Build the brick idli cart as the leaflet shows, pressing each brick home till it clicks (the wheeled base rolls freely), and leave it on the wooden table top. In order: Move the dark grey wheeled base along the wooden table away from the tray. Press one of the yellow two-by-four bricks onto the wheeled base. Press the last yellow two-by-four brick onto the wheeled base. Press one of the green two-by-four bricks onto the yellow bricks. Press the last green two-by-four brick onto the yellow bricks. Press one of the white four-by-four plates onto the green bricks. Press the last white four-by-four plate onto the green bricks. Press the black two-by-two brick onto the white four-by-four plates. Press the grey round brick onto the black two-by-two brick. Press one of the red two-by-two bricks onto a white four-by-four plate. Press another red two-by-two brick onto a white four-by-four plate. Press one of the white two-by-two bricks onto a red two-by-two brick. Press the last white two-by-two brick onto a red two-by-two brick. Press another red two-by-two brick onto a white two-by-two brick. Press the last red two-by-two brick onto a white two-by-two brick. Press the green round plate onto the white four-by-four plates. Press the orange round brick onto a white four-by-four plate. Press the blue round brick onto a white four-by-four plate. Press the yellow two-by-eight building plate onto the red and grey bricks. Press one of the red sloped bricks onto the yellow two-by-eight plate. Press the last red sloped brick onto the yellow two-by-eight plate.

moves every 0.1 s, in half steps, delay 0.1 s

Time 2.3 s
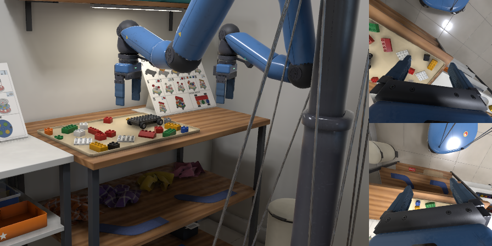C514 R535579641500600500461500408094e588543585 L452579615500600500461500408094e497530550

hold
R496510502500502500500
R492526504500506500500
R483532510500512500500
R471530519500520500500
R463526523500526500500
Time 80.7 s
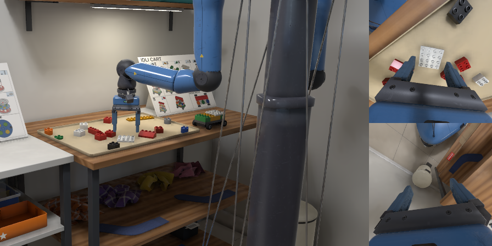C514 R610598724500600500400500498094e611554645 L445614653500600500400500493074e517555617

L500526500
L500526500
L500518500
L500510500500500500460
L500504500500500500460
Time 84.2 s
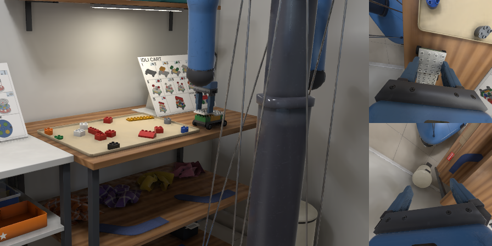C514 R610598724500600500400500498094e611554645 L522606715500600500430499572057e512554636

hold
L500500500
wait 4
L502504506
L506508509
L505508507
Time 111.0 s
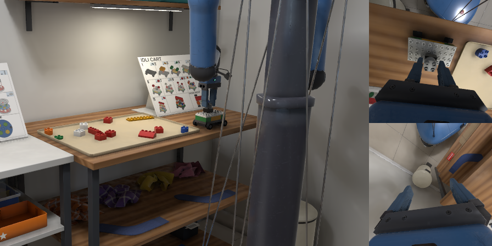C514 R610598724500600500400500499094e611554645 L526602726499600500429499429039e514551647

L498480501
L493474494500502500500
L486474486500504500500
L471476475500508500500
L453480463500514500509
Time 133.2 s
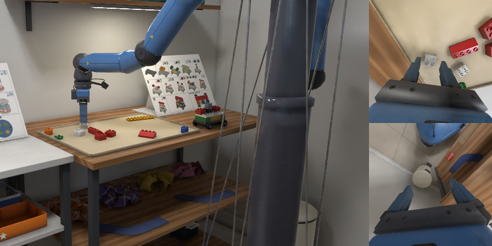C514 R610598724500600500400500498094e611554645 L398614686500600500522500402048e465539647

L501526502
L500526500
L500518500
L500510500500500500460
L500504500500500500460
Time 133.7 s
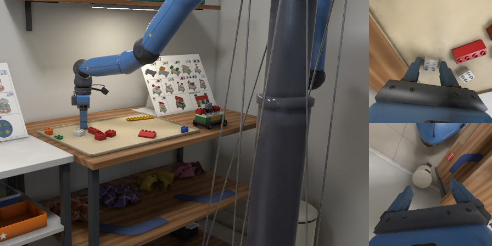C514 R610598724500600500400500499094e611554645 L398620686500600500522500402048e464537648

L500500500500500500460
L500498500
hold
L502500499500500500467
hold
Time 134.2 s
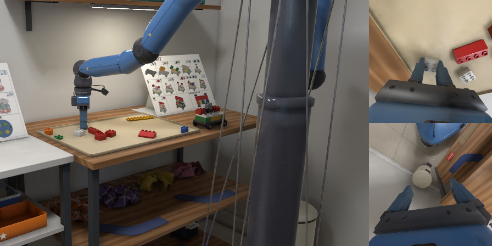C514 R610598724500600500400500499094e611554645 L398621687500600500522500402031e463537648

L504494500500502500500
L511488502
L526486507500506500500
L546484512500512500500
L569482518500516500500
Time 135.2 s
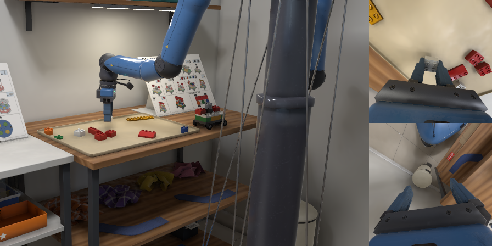C514 R610598724500600500400500499094e611554645 L425613693499600500499500400030e486549641

L617466529499528498500
L618464531501530497500
L618466531501530497500
L617470529499528498500
L617474529499528498500
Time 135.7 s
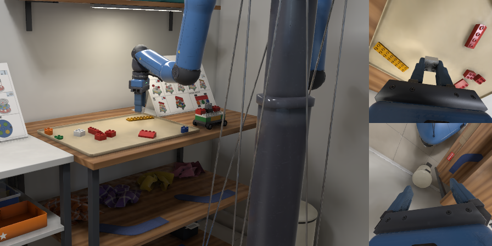C514 R610598724500600500400500498094e611554645 L457604702499600500472500404030e501553635

L617478531499528498500
L618486531500528500500
L618490533502528499500
L617494531501528497500
L615498530499528498500
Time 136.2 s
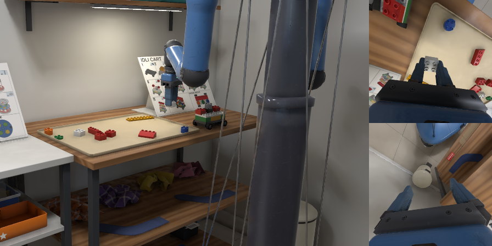C514 R610598724500600500400500498094e611554645 L489598709499600500448499414030e507554633

L601502527499526498500
L584504523499520498500
L563506518501514497500
L544504513502512499500
L527504509
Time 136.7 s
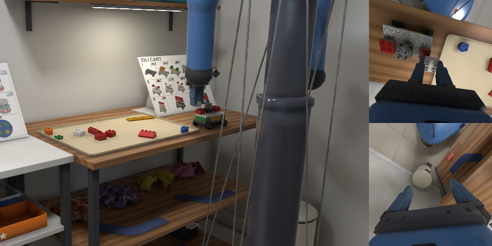C514 R610598724500600500400500498094e611554645 L514599716500600500432499427030e511553637

L512504504
L504502500499502498500
hold
hold
hold
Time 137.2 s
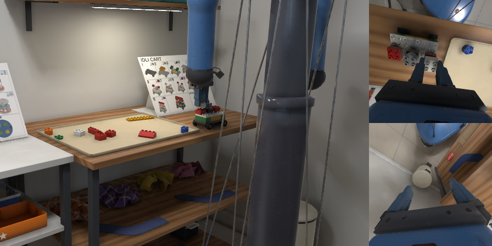C514 R610598724500600500400500498094e611554645 L517600717500600500429500430030e511553638

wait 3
L499504503
L500508506
L501506504500498500500
L501504502
L500506500
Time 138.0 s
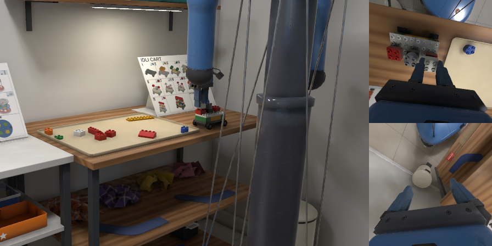C514 R610598724500600500400500499094e611554645 L517601718500600500429500429030e511553639

L499506498
L501504497
hold
L503506497
L502506495
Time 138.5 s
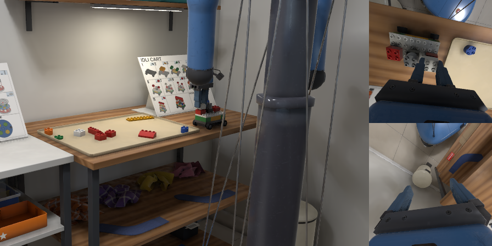C514 R610598724500600500400500498094e611554645 L517602718500600500429500429030e511553639

L502508495
L501512497
L500514500
L497520499
L497520499
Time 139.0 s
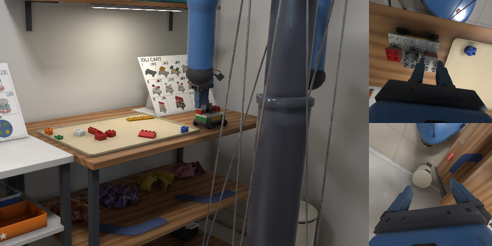C514 R610598723500600500400500499094e611554645 L518603718500600500429500429030e511553638

L497524499
L497526497
L497526497
hold
hold
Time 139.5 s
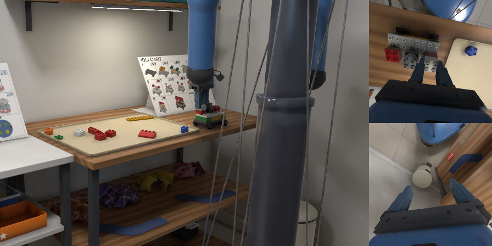C514 R610598723500600500400500499094e611554645 L518603718500600501429501429030e511553639

hold
L497514497
L497504497498500501510
L497500499498500501509
hold
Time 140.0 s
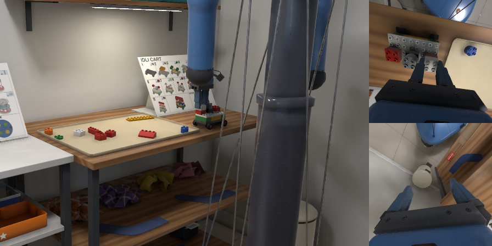C514 R610598723500600500400500498094e611554645 L518603718500600500429500429030e511553638

hold
hold
hold
L500498500
L500490500
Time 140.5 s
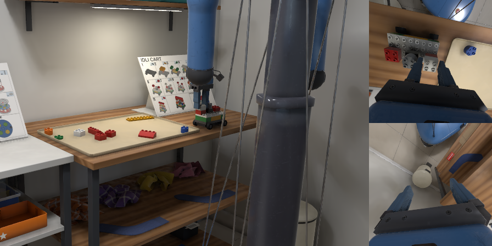C514 R610598724500600500400500499094e611554645 L518603717500600500429499429039e511553639

L498480501
L492470497
L484462491
L467462483500498500500
L449466475500494500500
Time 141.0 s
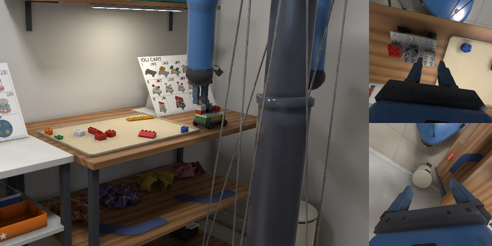C514 R610598724500600500400500498094e611554645 L516596717500600500429500429039e511553639

L430474465500494500500
L415484458500492500509
L402494452500490500500
L394502449500490500500
L392508448498492501500
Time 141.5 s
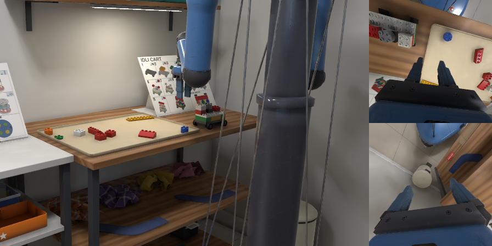C514 R610598724500600500400500498094e611554645 L496590707500600500434500425039e508554631

L389514447499492503500
L390520449501490502500
L389526447499490503500
L391534446499490503500
L390540449500490500500
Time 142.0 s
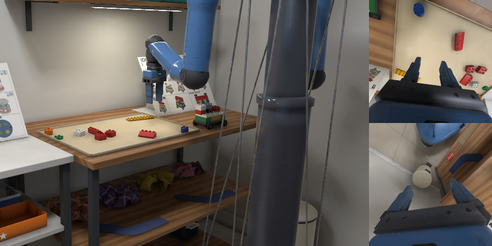C514 R610598724500600500400500499094e611554645 L466595693500600500441500419048e506555627

L390542449500490500500
L387544448499490503500
L389544447499490503500
L390540449499490503500
L388536449499490503500
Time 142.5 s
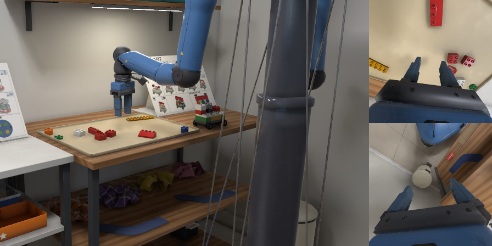C514 R610598724500600500400500499094e611554645 L436606678501600500449501414048e498554630

L390530449499490503500
L399522451501492502500
L410514458501494502500
L429508468499494503500
L447504475499494503500
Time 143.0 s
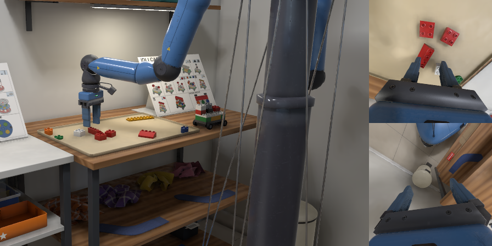C514 R610598724500600500400500498094e611554645 L408613665501600500456501410048e481549633

L466502485
L482500492
L492500497
hold
hold
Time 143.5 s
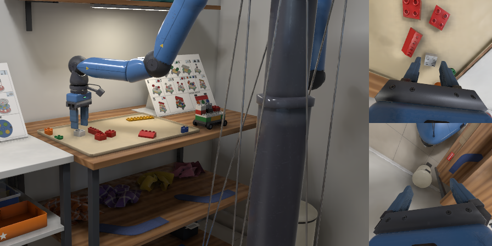C514 R610598724500600500400500498094e611554645 L400614661500600500459500409048e474547634

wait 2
L500510500
L500522500
L500526500
L500526500
L500518500
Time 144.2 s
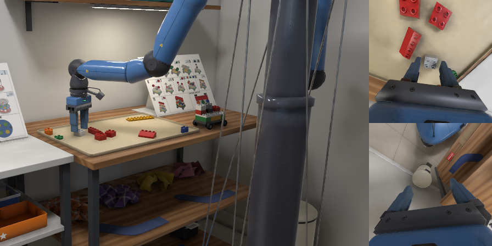C514 R610598724500600500400500498094e611554645 L399618661500600500459500409048e474546634

L500510500500500500460
L500504500500500500460
L500500500500500500460
hold
hold
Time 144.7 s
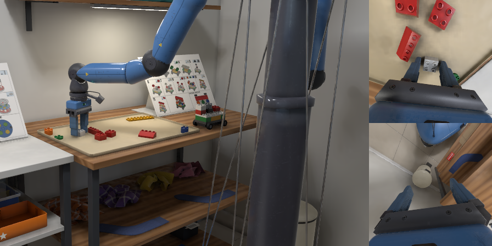C514 R610598724500600500400500499094e611554645 L399621661500600500459500409048e473546634

L500500500500500500467
L500498500
L505488502
L512476504
L532460511500502500500
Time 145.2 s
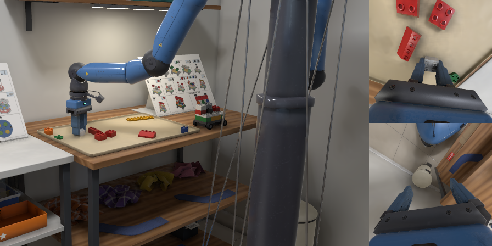C514 R610598724500600500400500499094e611554645 L400620661500600500459500409030e474546634

L551448521500504500500
L571446528499506498500
L587446537499508498500
L604454545500508500500
L614464550501508497500
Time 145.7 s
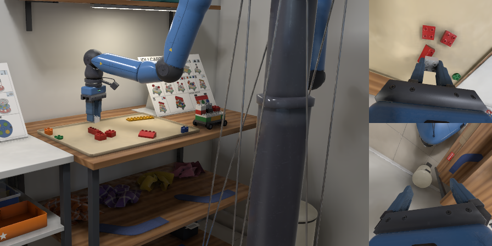C514 R610598724500600500400500499094e611554645 L415607667499600500455499411030e487551632

L619474552501508497500
L618480555499508498500
L619484557499510498500
L617484557501510497500
L615484558502508499500
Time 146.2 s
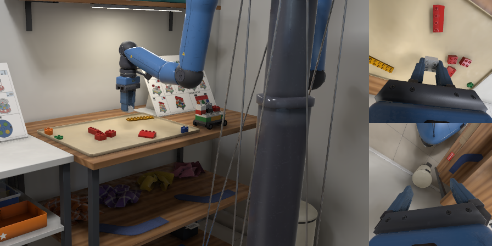C514 R610598724500600500400500499094e611554645 L447599682499600499448499415030e503554627

L616484560502508499500
L615486563501508497500
L613486563499508498500
L614488565499510498500
L612492568501510497500
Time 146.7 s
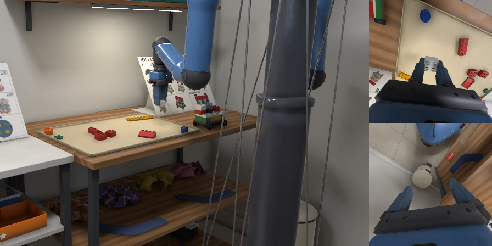C514 R610598724500600500400500498094e611554645 L478595698499600500441499419030e508555626

L612494568501508497500
L613496570501508497500
L611498570500508500500
L608498572500508500500
L605498571501510497500
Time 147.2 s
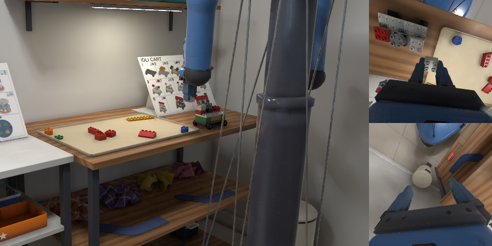C514 R610598724500600500400500498094e611554645 L508594716499600499435499424030e510553639

L597500567501508497500
L580502557502506499500
L562504544502506499500
L543510528
L527516520
